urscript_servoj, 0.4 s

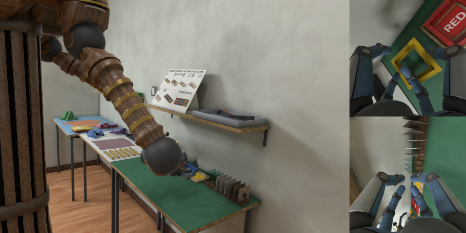R joints 75 48 -137 112 -40 -66 -38, 646 -224 151, 92 -9 -37, -19 73 -65, 28, tips 0 -24 179, 24 0 179, 0 24 178, -24 0 179. L joints -31 59 107 67 -29 -49 14, 861 297 46, 54 -7 -84, -16 -99 -2, 102, tips 0 74 179, 70 0 179, -1 -47 185, 13 0 156. Torso joints 461. Base. Camera -210 -1042 627, 65 74 -17, 76 -65 5
servoj([1.3079, 0.8458, -2.3836, 1.9510, -0.7041, -1.1460, -0.6575]) # right
rq_move(219) # right
set_thumb([0.000, -0.024, 0.179]) # right
set_index([0.024, 0.000, 0.179]) # right
set_middle([0.000, 0.024, 0.178]) # right
set_ring([-0.024, 0.000, 0.179]) # right
servoj([-0.5443, 1.0275, 1.8597, 1.1686, -0.5145, -0.8601, 0.2482]) # left
rq_move(122) # left
set_thumb([0.000, 0.074, 0.179]) # left
set_index([0.070, 0.000, 0.179]) # left
set_middle([-0.001, -0.047, 0.185]) # left
set_ring([0.013, 0.000, 0.156]) # left
set_torso([0.461])
set_base([0.000, 0.000, 0.0000])

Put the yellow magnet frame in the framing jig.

rq_move(218) # right
set_middle([0.000, 0.024, 0.179]) # right
servoj([-0.6539, 1.0476, 1.8831, 1.2297, -0.5346, -0.8385, 0.3140]) # left
rq_move(142) # left
set_thumb([0.000, 0.064, 0.178]) # left
set_middle([-0.001, -0.035, 0.183]) # left
set_base([0.000, 0.000, -0.0002])
